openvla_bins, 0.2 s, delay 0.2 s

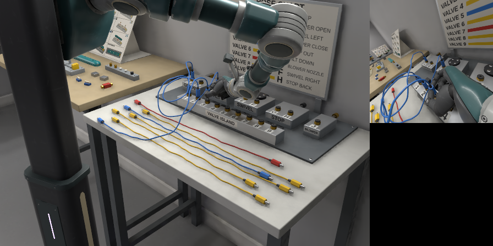R 72 -104 1319, -79 37 50, 32 -45 83, 2, tips 17 35 106, 18 58 108, 6 46 63, -10 43 55, -22 42 51. Base. Camera 600, -2 -89 -46

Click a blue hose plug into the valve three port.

127 131 128 128 128 128 0 128 128 128 128 128 128 128 128 128 128 128 128 128 128 128 128 128 128
